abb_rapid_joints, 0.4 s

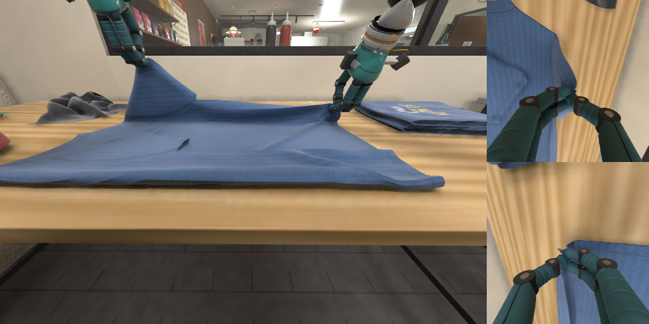R joints 101 72 -79 98 68 -61 -123, 647 -257 861, 49 0 -87, -87 0 -49, 0, tips 0 -9 145, 12 4 145, -12 4 145. L joints 87 59 -34 93 -119 96 43, 651 248 968, 47 0 -89, 89 1 46, 0, tips 0 6 144, 12 -4 146, -12 -4 146. Torso joints 397. Base. Head 0 30. Camera 188 0 948, 87 0 -50, 0 -100 0
T_ROB_R: MoveAbsJ [100.8,72.1,-78.8,98.2,68.2,-61.4,-123.0], vmax, fine, tool0;
T_ROB_R: g_MoveTo 0.0;
T_ROB_R: Set_thumb [0.0,-8.9,145.5];
T_ROB_R: Set_index [11.5,4.0,145.4];
T_ROB_R: Set_middle [-11.5,3.8,145.4];
T_ROB_L: MoveAbsJ [87.0,59.1,-33.5,93.1,-119.3,95.6,42.7], vmax, fine, tool0;
T_ROB_L: g_MoveTo 0.0;
T_ROB_L: Set_thumb [0.0,5.7,144.4];
T_ROB_L: Set_index [11.5,-3.9,146.1];
T_ROB_L: Set_middle [-11.5,-3.9,146.0];
Set_torso [397.4];
Set_base [0.0,0.0,0.0];
Set_head [-0.1,29.9];

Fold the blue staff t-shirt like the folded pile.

T_ROB_R: MoveAbsJ [100.0,73.2,-78.9,100.8,65.3,-60.4,-120.3], vmax, fine, tool0;
T_ROB_R: Set_thumb [0.0,24.1,123.4];
T_ROB_R: Set_index [11.5,-20.5,131.0];
T_ROB_R: Set_middle [-11.5,-20.0,131.8];
T_ROB_L: MoveAbsJ [82.7,58.5,-28.6,97.8,-121.1,98.2,43.8], vmax, fine, tool0;
T_ROB_L: g_MoveTo 0.6;
T_ROB_L: Set_thumb [0.0,-25.0,122.9];
T_ROB_L: Set_index [11.5,21.4,130.6];
T_ROB_L: Set_middle [-11.5,21.1,130.9];
Set_torso [398.4];
Set_base [-0.1,0.0,0.0];
Set_head [-0.2,29.9];
